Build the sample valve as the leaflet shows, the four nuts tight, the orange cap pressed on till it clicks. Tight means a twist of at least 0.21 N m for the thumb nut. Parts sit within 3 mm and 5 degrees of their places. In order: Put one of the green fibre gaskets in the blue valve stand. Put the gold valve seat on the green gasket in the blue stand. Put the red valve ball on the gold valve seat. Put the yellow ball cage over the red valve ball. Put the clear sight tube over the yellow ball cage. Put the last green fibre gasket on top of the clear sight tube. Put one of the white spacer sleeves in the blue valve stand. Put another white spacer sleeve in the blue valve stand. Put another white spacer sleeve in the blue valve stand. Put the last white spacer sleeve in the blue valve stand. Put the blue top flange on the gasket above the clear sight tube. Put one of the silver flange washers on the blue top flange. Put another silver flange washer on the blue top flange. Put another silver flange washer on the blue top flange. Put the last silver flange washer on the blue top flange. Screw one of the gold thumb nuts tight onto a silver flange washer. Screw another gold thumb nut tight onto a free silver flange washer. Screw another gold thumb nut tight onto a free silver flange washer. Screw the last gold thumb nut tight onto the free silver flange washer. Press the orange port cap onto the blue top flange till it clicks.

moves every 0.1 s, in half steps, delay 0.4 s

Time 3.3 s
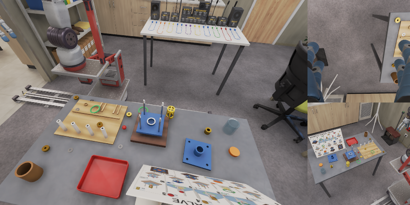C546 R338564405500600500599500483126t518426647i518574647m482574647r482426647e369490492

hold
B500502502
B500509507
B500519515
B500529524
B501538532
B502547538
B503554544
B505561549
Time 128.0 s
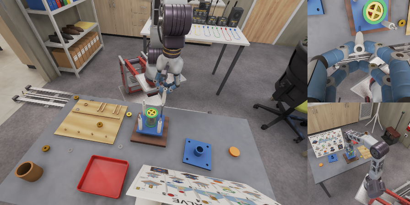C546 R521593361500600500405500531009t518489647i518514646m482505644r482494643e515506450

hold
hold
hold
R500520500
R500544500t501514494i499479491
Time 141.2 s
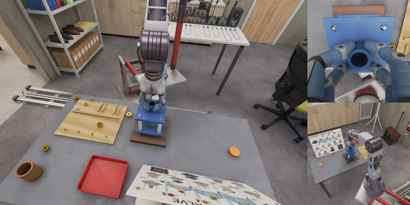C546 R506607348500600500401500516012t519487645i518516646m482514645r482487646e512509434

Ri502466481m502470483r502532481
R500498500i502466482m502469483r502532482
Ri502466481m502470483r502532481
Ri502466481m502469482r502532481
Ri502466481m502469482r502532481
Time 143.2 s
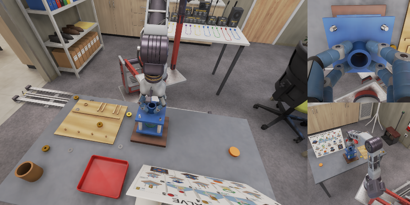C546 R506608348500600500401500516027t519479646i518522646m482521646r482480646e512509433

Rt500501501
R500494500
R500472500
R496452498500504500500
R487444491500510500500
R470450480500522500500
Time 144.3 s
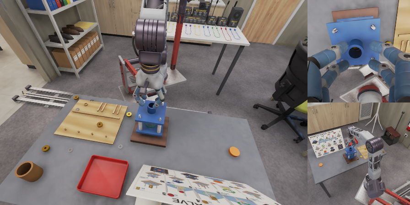C546 R501597344500600500405500530034t518475647i518525646m482525646r482475646e511509433

R426606456499552502500
R446622469499538502500
R468624479499524502500
R487616491
R496598498499504502500
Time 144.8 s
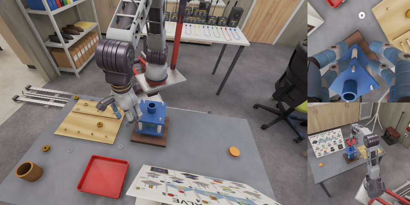C546 R478614329501600500436500577034t518475647i518525646m482525646r482475646e501517414

R502574501
R500552500
R500528500
hold
hold
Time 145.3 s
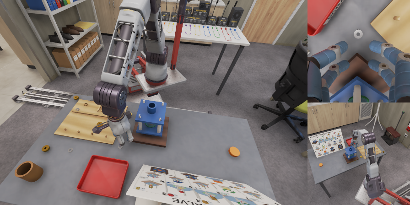C546 R475639327500600500443500582034t518475647i518525646m482525646r482475646e497525402

R502508501t500501499
R503520499t500504499i500497500m500497500r500503500
R503528499t500504500i500496501m500496501r500504501
R500530500i500496500m500496500
R500526500t500502500i500496499m500496499r500504499
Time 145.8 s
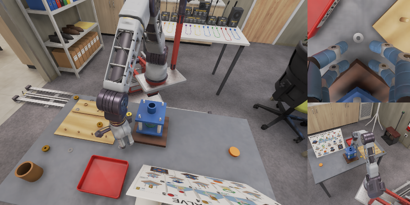C546 R475642327500600500443500582033t518476647i518525646m482525646r482475646e496526401

R500524500t500510497i500486495m500486495r500514495
R500516500t499500500i500499500m500499500r500501500
R500512500t500498500m500502501
Rt500495502
R500502500
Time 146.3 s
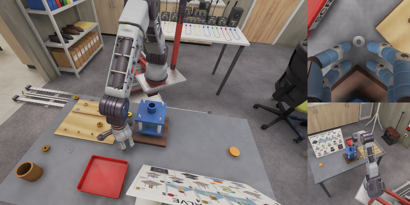C546 R475648326500600500443500582021t518482646i518518645m482518645r482481645e495529398

Rr500497501
Rt500498501r500497501
hold
Rt500503500i500497500m500497500r500502500
Rt500505500i500496500m500496500r500504500
Ri500496500
Rt500505500i500496500m500496500r500504500
Rt500505500i500496500m500496500r500504500
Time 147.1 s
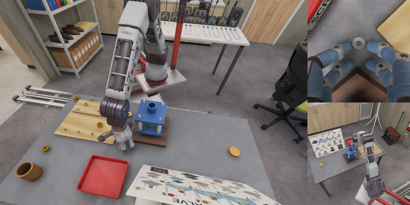C546 R475650327500600500443500582022t518481647i518519646m482519646r482481646e495529397

Rt500505500i500496500m500496500r500504500
Rt500505500i500496500m500496500r500504500
Rt500505500i500495500m500496500r500504500
Rt500505500m500496500r500504500
Rt500505500i500494500m500496500r500504500
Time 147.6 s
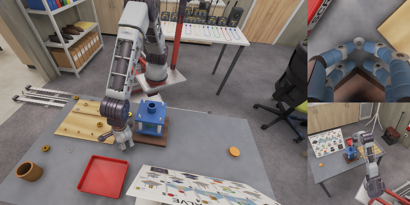C546 R475650326500600500443500582009t518488647i518514646m482514646r482487646e495529397

Rt500500499i500499499m500496500r500504500
Rm500496500r500504500
R500506500501500498500t500503499i500496499m500499500r500501500
Rt500507498i500491497m500495497r500505497
Rt500510497i500486495m500491495r500509495
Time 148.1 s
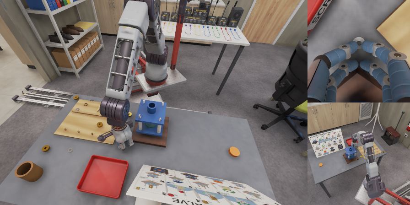C546 R475649327499600500443500582005t518491647i518513647m482508646r482492646e495529397

Rt500512495i500483493m500488494r500512494
hold
R500504500
R500500500
R500498500
R500496500
R500482500
R500460500
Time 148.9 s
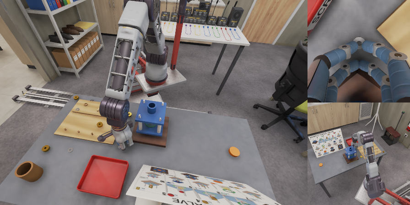C546 R475649326500600500443500582005t518492647i518513647m482506645r482494645e495529397

R500428500
R500402500
R502382501
R505376503
R519378512
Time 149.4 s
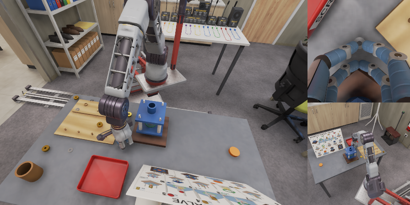C546 R475644326500600500443500582005t518492647i518513648m482506645r482494645e496526401

R541386525
R566398542
R588412556
R604430566500498500500
R614446571
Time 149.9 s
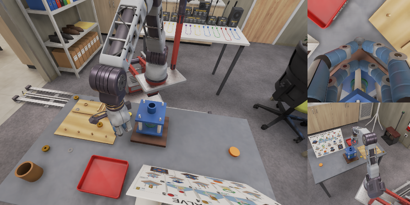C546 R479612329500600500443500582005t518492647i518513648m482506645r482494645e501517414

R618464573
R619482576
R611502569503498499500
R593522560
R569538541
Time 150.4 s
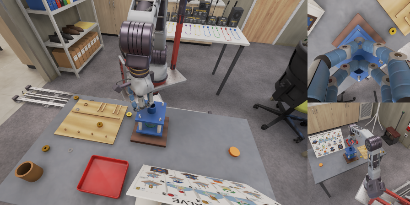C546 R501596344499600499442501581005t518492647i518513648m482506645r482494645e512508436

R541544525
R519538512
hold
hold
hold
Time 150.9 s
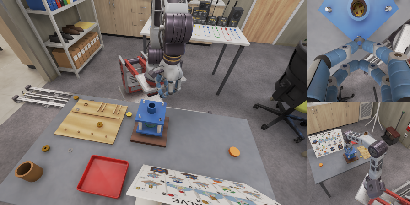C546 R523600360499600500441500581005t518492647i518513648m482506645r482494645e516506447

hold
R499502497
R496504496
R494506495
R492506494
R492506494
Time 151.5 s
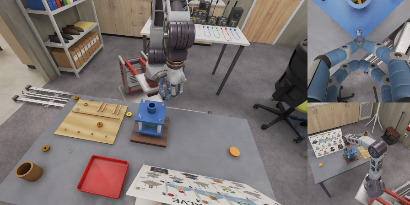C546 R525604361500600500441500581005t518492647i518513648m482506645r482494645e516506447

R494506495
R497506496
R498508499
R500510500
R500512500
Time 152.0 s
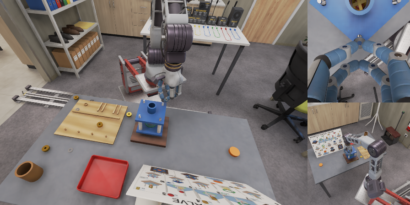C546 R523605359500600500441500581005t518492647i518513648m482506645r482494645e516506445

R500512500
R500510500
R500510500
R500512500
R500512500
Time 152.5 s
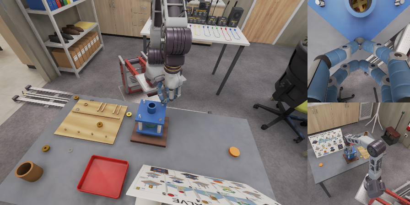C546 R523607359500600500441500581005t518492647i518513648m482506645r482494645e516507444

R500510500
R500510500
R500512500
R500510500
hold
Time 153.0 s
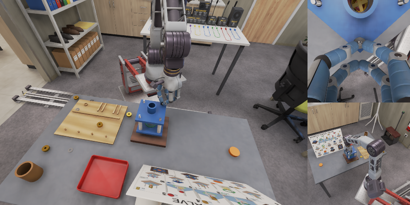C546 R523610359500600500441500581005t518493647i518514648m482506645r482494645e516507442

hold
Rt501510495m500490495r500510495
Rt501505497i500488495m500496497r500504497
Rt501495499i500499498m500506500r500494500
Rt500488500i500506499m500514501r500486501
Rt500487500i500508499r500486502
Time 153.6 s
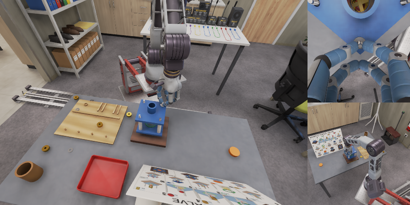C546 R523611359500600500441500581005t518493647i518513648m482506645r482494645e516507442

Ri500508500
Ri500504500
Rt500499500
R500496500
R498478499
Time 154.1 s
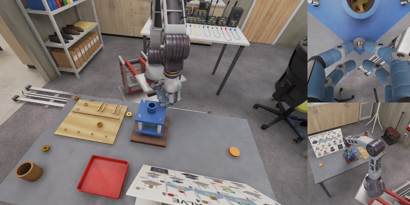C546 R523612359500600500441500581023t518480646i518520646m482519646r482481646e516507442

R494456499
R479440494
R458436486
R428446475500498500500
R402458468
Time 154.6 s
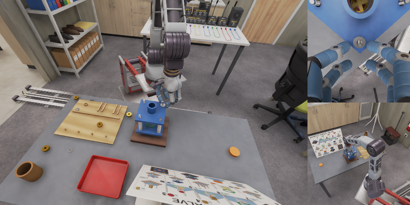C546 R522608359500600500441500581026t518479646i518521646m482520646r482480647e516507444

R380480462500498500500
R372494460500498500500
R369510458
R370518459499498502500
R370530459499496502500
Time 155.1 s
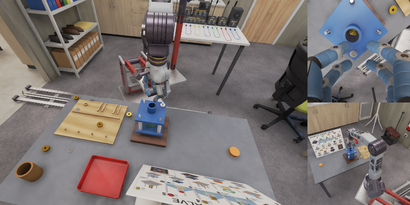C546 R500595351501600500440500580026t518479646i518521646m482520646r482480647e512507441

R372534460
R375542459
R378548461499498502500
R380554462
R382560463499496502500
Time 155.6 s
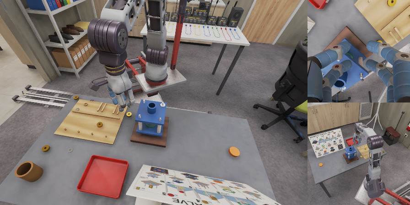C546 R468601340501600500438501579026t518479646i518521646m482520646r482480647e501512425

R385566462
R390574465
R400582467499498502500
R412588471
R431586477
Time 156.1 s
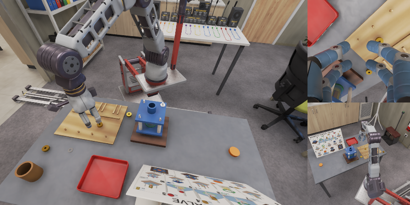C546 R441614330501600500437500577026t518479646i518521646m482520646r482480647e484525408

R452580485
R473566491
R487552495
R496528500500498500500
R500512500
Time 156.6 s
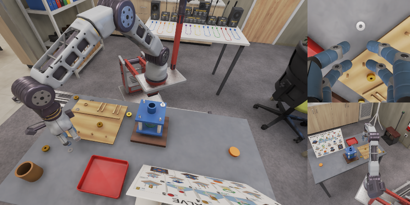C546 R420636322500600500436500577026t518479646i518521646m482520646r482480647e470541396

hold
hold
R500500500
hold
R500510500
R500520500
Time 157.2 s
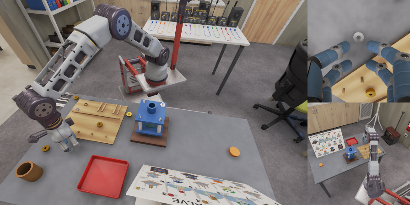C546 R419641322500600500435500576026t518479646i518521646m482520646r482480647e468544394

R500528500
R501528498
R501526498
R500522500
R500516500
R500512500
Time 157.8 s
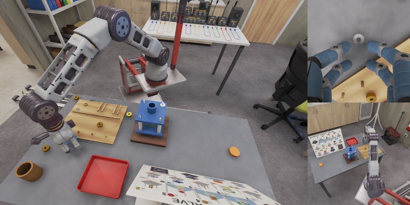C546 R419646322500600500435500576026t518479646i518521646m482520646r482480647e467546393

R500506500
hold
hold
Rt500503500i500497500m500497500r500503500
Rt500504500i500496500m500496500r500505500
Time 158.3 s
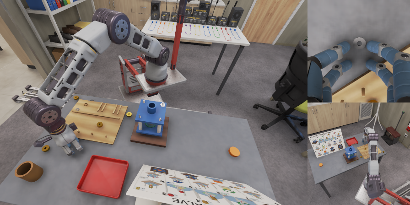C546 R419649322500600500435500576026t518479646i518521646m482520646r482480646e466547392

Rt500504500
Rt500504500i500496500m500496500r500505500
Rt500504500i500496500m500496500r500505500
Rt500504500i500496500m500496500
Rt500504500i500496500m500496500r500505500
Rt500504500i500496500m500496500r500504500
Rt500504500i500496500m500496500r500504500
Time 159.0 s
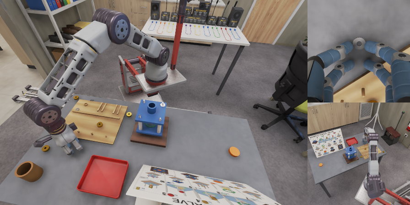C546 R419649322500600500435500576014t518485646i518515646m482514646r482486646e466547392

Rt500504500i500496500m500496500r500505500
Rt500504500i500496500m500496500
Rt500499500i500495500m500496500r500505500
Rt500501500i500499500m500499500r500501500
Rt500504498i500494497m500495497r500505497
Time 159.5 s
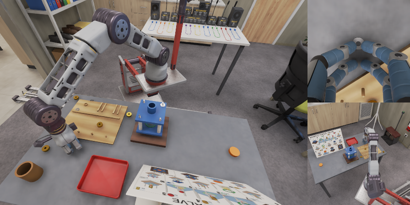C546 R419649322500600500435500576005t518490646i518512646m482509646r482491646e466547392

Rt500508497i500489495m500490495r500510495
Rt500510496i500486494m500488494r500513494
Rr500512494
hold
R502500501
R502498501
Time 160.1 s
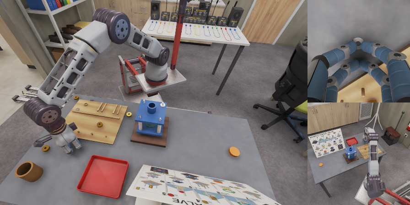C546 R419649322500600500435500576005t518490647i518511647m482506646r482495646e466547392

R500496500
R505484503
R518466509500498500500
R539446520500494500500
R564434532500488500500
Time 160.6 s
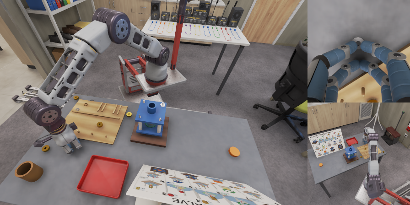C546 R419649322500600500435500576004t518491647i518511647m482507646r482495646e466547392

R588428544500484500500
R604424552500480500500
R611426556500480500500
R614426558500478500500
R615430560503478499500
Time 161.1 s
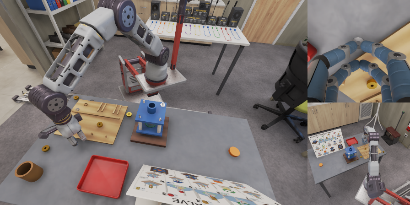C546 R431636328500600500430500571004t518491647i518511647m482507646r482495646e476534400

R617432561503478499500
R620436560501480498500
R621436561501478498500
R620440560501478498500
R618446559503478499500
